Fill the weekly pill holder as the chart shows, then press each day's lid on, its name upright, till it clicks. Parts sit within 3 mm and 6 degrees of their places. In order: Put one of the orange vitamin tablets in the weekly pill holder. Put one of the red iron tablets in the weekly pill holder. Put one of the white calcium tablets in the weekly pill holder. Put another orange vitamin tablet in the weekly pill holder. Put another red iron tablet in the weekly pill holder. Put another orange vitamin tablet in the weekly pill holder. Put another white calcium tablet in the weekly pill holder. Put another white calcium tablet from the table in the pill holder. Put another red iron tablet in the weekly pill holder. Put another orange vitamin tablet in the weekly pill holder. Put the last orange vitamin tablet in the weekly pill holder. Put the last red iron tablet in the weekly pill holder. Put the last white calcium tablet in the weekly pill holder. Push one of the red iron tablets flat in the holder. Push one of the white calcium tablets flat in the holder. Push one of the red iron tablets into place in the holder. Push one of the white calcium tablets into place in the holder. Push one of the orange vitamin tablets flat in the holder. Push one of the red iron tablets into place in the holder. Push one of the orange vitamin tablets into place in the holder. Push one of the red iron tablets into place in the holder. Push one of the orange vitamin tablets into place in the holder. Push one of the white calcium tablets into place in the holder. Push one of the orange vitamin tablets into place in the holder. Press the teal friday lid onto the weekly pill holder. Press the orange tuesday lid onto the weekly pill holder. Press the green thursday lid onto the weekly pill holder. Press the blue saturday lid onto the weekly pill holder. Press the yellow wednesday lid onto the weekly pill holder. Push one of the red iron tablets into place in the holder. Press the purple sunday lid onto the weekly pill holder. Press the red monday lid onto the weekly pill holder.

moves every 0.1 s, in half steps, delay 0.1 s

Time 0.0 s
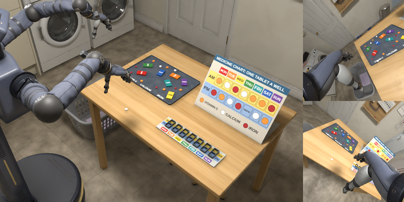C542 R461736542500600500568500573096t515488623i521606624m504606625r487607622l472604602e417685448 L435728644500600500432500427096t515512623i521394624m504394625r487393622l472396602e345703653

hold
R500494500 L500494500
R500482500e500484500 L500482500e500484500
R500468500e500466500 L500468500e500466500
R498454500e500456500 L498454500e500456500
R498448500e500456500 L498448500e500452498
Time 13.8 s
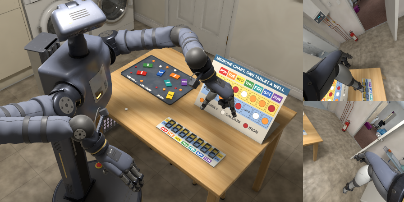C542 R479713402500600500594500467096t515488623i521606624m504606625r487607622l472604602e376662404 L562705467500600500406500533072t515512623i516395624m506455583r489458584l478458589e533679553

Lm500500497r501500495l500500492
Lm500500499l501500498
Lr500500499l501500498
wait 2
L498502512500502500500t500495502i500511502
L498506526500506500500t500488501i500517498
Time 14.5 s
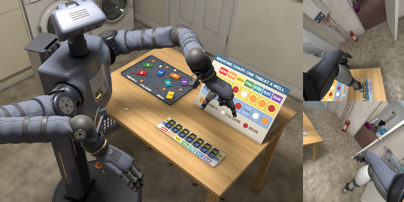C542 R479713402500600500594500467096t515488623i521606624m504606625r487607622l472604602e376662404 L562705467500600500406500533072t515512623i515395624m506456575r490460566l479461560e533679553

L496518550500510500500t500489501i500516497
L492528572500514500500t500489499i500512488
L492538588500518500500t500491495i501512485
L491546594500518502500t500488488i501511488
L488552595500518502500t500488484i501510494e496536611
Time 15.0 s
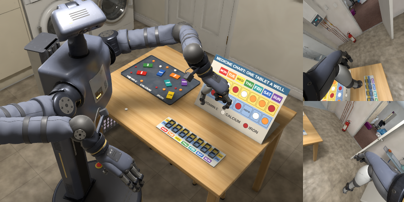C542 R479713402500600500594500467096t515488623i521606624m504606625r487607622l472604602e376662404 L561710479501600500409500541047t515498624i515417617m506456575r490460566l479461560e536685570

L488556595500520500500t500490487i501509498
L488560595500520500500t501489492i501506499
L489562593502520502500t501490497i501505499
L491564594502520502500t501491499i500502500
L491566594500520500500t500497499i501506498m500500499r500500499l500499499
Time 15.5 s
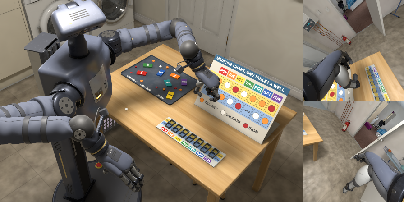C542 R479713402500600500594500467096t515488623i521606624m504606625r487607622l472604602e376662404 L557726507500600500419500558020t516478606i517431607m506456575r490460566l479461560e532696600

L490568596500518500500t500503500i500502500m500500499r500500501
L488570595500518502500t500499500m499500500r500500501e432518594
L489570591500518502500m500500501r500500501
L490566586500518500500t501496500
L493552566500514500500t501495498i501506498m500500499r500500499
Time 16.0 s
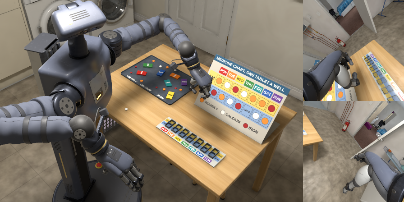C542 R479713402500600500594500467096t515488623i521606624m504606625r487607622l472604602e376663404 L555745532500600500430500572014t517474606i517434607m506456574r490460566l479461559e515704627

L495534542500508500500t501487495i502513494m500500497r500500497l500500498
L499516518502504500500t500498500i500502500m500500499r500500499l500501500
L501506504t500503502i499495502m500500501r500500501
Ll500500502
hold
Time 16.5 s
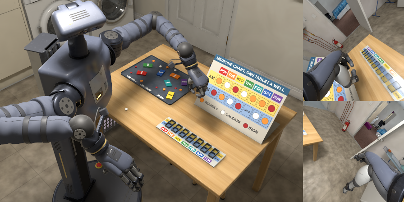C542 R479713402500600500594500467096t515488623i521606624m504606625r487607622l472604602e376663404 L554753543500600500436500577006t517468605i518439606m506457573r490460565l478461559e506705635

hold
Ll501500500e498508502
Le498520500
Le499532496
Le496534499
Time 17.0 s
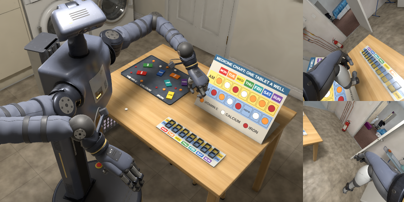C542 R479713402500600500594500467096t515488623i521606624m504606625r487607622l472604602e376662404 L554753543500600500436500577011t517472606i518435607m506457574r490460566l479461560e506707635

Le496536497
Le497540495
Le497544491
Le495548491
Le496550487
